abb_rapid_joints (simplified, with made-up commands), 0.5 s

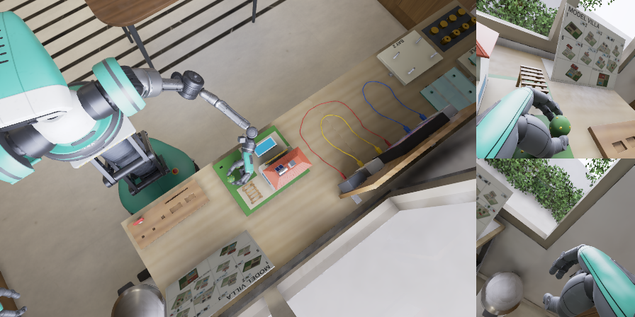R joints 51 110 -35 123 88 -51 28, 436 -401 360, 19 -1 -98, 98 0 19, 32, tips 15 23 124, 23 70 125, 7 71 125, -10 40 66, -22 39 59. L joints -1 47 7 75 115 -64 -17, 444 368 67, -1 -87 -49, -100 0 1, 30, tips 15 -23 125, 24 -67 126, 6 -68 125, -11 -43 56, -22 -42 51. Torso joints 321. Base. Camera 639 253 1261, -21 15 -97, 58 82 1
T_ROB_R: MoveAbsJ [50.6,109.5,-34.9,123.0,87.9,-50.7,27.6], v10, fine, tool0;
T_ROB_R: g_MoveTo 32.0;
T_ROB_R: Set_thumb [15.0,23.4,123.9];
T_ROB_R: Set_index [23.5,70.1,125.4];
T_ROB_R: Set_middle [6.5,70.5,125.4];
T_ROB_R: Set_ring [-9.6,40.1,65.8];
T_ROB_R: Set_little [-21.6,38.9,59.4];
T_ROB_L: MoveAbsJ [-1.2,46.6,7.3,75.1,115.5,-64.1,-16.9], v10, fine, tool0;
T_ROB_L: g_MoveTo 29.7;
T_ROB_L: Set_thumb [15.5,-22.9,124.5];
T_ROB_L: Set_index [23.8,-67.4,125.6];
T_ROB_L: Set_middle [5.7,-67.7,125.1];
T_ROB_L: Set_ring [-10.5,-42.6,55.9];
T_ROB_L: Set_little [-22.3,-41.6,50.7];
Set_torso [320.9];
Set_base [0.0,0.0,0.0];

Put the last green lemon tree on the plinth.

T_ROB_R: g_MoveTo 31.8;
T_ROB_R: Set_thumb [15.0,23.5,123.9];
T_ROB_R: Set_ring [-9.6,40.0,65.8];
T_ROB_R: Set_little [-21.5,38.9,59.5];
T_ROB_L: MoveAbsJ [-1.3,46.5,7.3,75.1,115.4,-64.1,-17.0], v10, fine, tool0;
T_ROB_L: g_MoveTo 39.0;
T_ROB_L: Set_thumb [15.6,-17.8,124.6];
T_ROB_L: Set_index [24.0,-74.3,125.7];
T_ROB_L: Set_middle [5.7,-73.7,125.2];
T_ROB_L: Set_ring [-10.6,-42.7,57.3];
T_ROB_L: Set_little [-21.7,-41.1,52.2];
Set_base [0.1,-0.1,0.0];
